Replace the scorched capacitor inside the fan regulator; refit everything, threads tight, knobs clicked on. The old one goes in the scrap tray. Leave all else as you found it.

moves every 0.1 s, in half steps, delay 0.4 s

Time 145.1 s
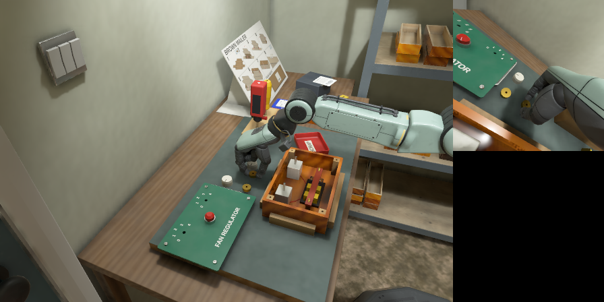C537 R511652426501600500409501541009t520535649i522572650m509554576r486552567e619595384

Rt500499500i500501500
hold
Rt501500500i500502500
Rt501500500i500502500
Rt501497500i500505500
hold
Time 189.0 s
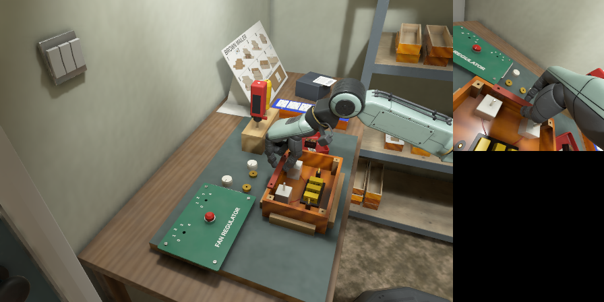C537 R530639417494600503413493550003t520539648i522570650m508552589r486548579e641600374

R551484477m500500496r500501497
R574494466
R585500462m500500496r500501497
R575510467
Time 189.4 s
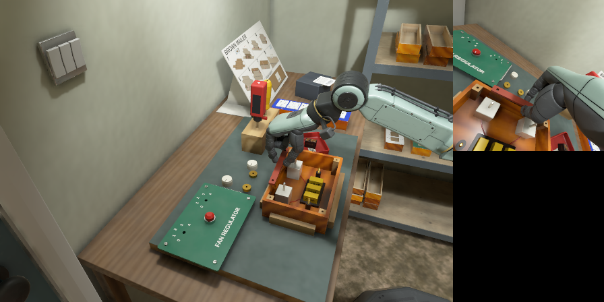C537 R531633417494600504413493550002t520540648i522570650m508552584r486548574e640600374

R555522476500498500500m500500497r500501497
R529536485
R507540495m500501498r500502498
R500526500
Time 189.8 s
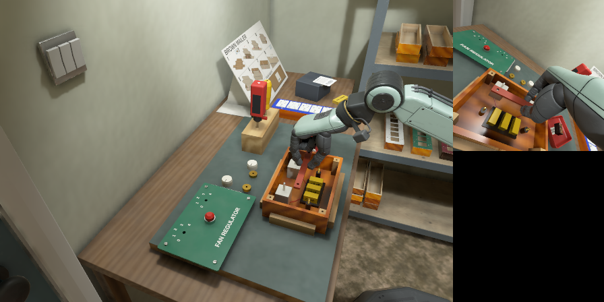C537 R547632409494600504414493550002t519540648i521570650m508552579r486549570e655601369

hold
hold
R500500500
hold
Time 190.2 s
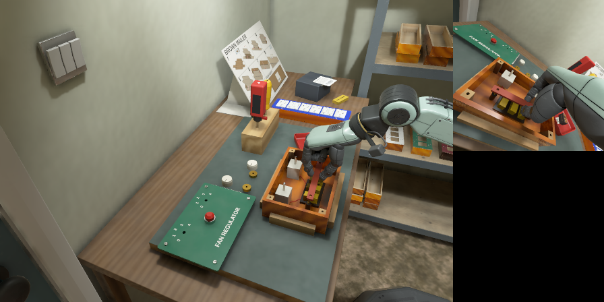C537 R553640407494600504413493549003t519540648i521570650m508553576r486551567e664600365

hold
hold
hold
R500500500498504499500
R500502500497506500500
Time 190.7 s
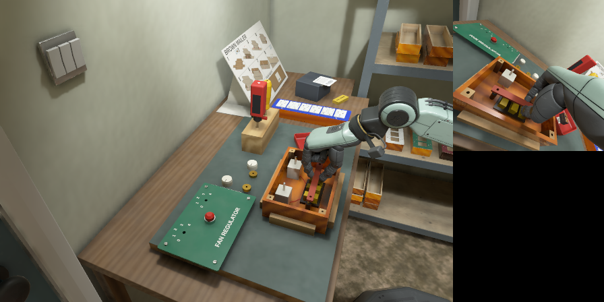C537 R553640407494600504413493549003t519540648i521570650m508553576r486552567e665600365

R500504500497504500500
R500504500
R500506500
R500508500
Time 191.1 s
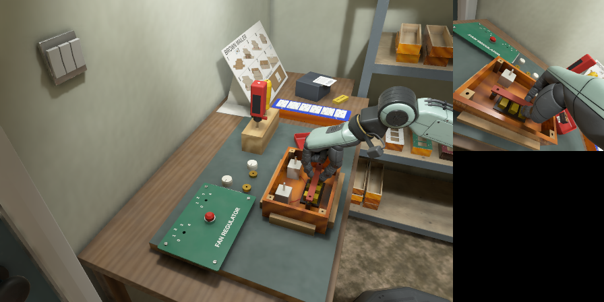C537 R553640407494600503414493551003t519540648i521570650m508553576r486552567e664600365

R503506500
R506502500
R501502498
R495502496
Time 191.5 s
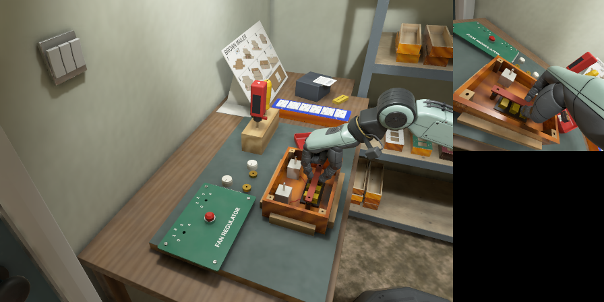C537 R553642407494600502415494552003t519540648i521570650m508553576r486552567e664600365

R493500499
R495500503t502509497m500501500
R500500506
R503500505
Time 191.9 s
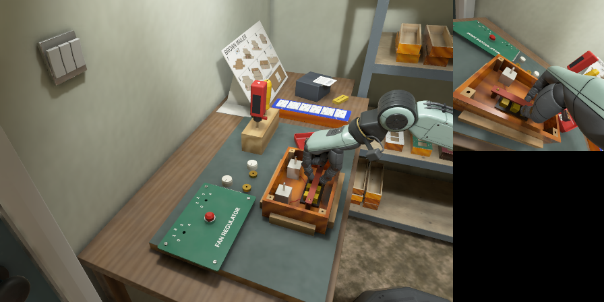C537 R553642406494600502415494552003t520540648i521570650m508553576r486552567e665600365

R504500501
R504502495
R503504497
R500508500
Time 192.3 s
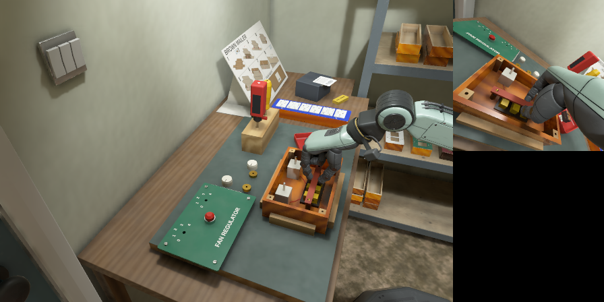C537 R552642407494600502415494552003t520540648i522570650m508554576r486552567e664600365

R499512502
R500514500
R500514500
hold
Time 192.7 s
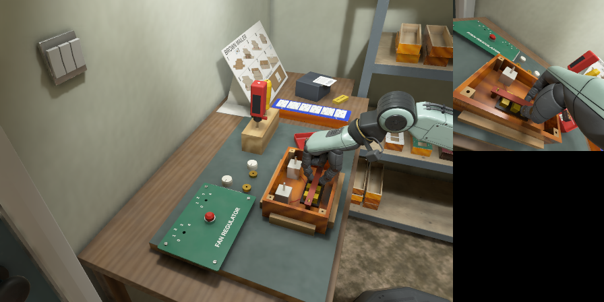C537 R553643407494600502415494552003t520540648i522570650m508554576r486552567e665600365

hold
hold
Rt502506499i501495499
Rt500502500i500498500
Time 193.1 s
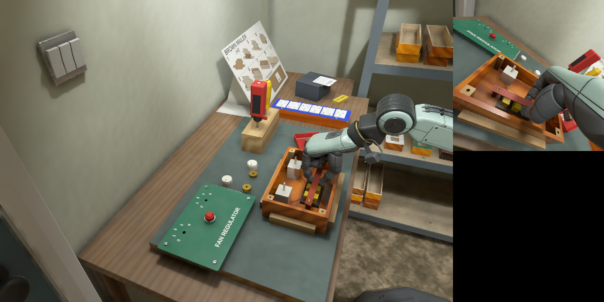C537 R553645407494600502415494552002t520541647i522569649m508554576r486552567e665600365

Rt500499500i500500499
Ri500500499
Rt500499500
Rt500498500i500501500
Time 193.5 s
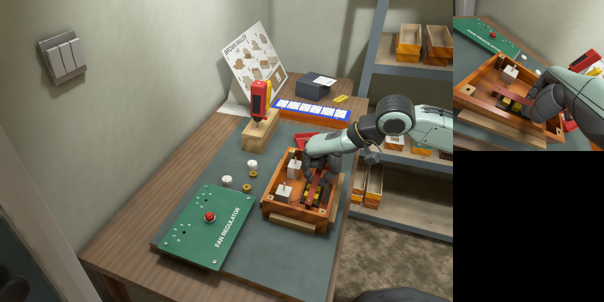C537 R553645407494600502415494552002t520541648i522570650m508554576r486552567e665600365

Rt500496500i499503500
hold
Rt501496500
R500500500i500501500
